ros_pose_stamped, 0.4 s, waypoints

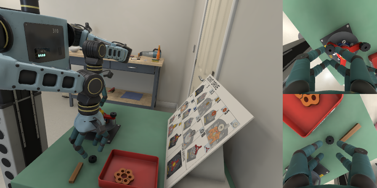R 411 -193 44, 0 1 -100, -59 -80 -1, 33, tips 19 -25 131, 19 24 131, -19 24 131, -19 -24 131. L 327 -8 114, 0 0 -100, 89 -45 0, 20, tips 19 19 131, 19 -18 131, -19 -6 128, -19 7 128. Base. Camera 647 -584 403, -20 92 -34, 97 24 9
right_pose: {position: {x: 0.4109, y: -0.1935, z: 0.0441}, orientation: {x: -0.950, y: 0.313, z: 0.002, w: 0.004}}
right_gripper: {position: 0.0332}
right_thumb: {thumb_x: 0.0188, thumb_y: -0.0250, thumb_z: 0.1309}
right_index: {index_x: 0.0186, index_y: 0.0244, index_z: 0.1309}
right_middle: {middle_x: -0.0186, middle_y: 0.0243, middle_z: 0.1310}
right_ring: {ring_x: -0.0186, ring_y: -0.0242, ring_z: 0.1309}
left_pose: {position: {x: 0.3273, y: -0.0076, z: 0.1142}, orientation: {x: -0.851, y: -0.525, z: 0.001, w: 0.002}}
left_gripper: {position: 0.0200}
left_thumb: {thumb_x: 0.0186, thumb_y: 0.0185, thumb_z: 0.1312}
left_index: {index_x: 0.0186, index_y: -0.0176, index_z: 0.1314}
left_middle: {middle_x: -0.0186, middle_y: -0.0063, middle_z: 0.1276}
left_ring: {ring_x: -0.0186, ring_y: 0.0068, ring_z: 0.1277}
base: {forward: 0.0000, left: 0.0000, turn_left: 0.000}

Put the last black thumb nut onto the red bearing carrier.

right_pose: {position: {x: 0.4100, y: -0.1946, z: 0.0377}, orientation: {x: -0.955, y: 0.296, z: 0.001, w: 0.002}}
right_gripper: {position: 0.0335}
right_thumb: {thumb_x: 0.0189, thumb_y: -0.0249, thumb_z: 0.1308}
right_index: {index_x: 0.0186, index_y: 0.0249, index_z: 0.1308}
right_middle: {middle_x: -0.0186, middle_y: 0.0246, middle_z: 0.1310}
right_ring: {ring_x: -0.0186, ring_y: -0.0245, ring_z: 0.1309}
left_pose: {position: {x: 0.3274, y: -0.0074, z: 0.1139}, orientation: {x: -0.851, y: -0.525, z: 0.001, w: 0.001}}
left_gripper: {position: 0.0052}
left_thumb: {thumb_x: 0.0186, thumb_y: 0.0096, thumb_z: 0.1286}
left_index: {index_x: 0.0186, index_y: -0.0017, index_z: 0.1252}
left_middle: {middle_x: -0.0186, middle_y: -0.0031, middle_z: 0.1261}
left_ring: {ring_x: -0.0186, ring_y: 0.0029, ring_z: 0.1259}
base: {forward: 0.0001, left: -0.0001, turn_left: 0.000}
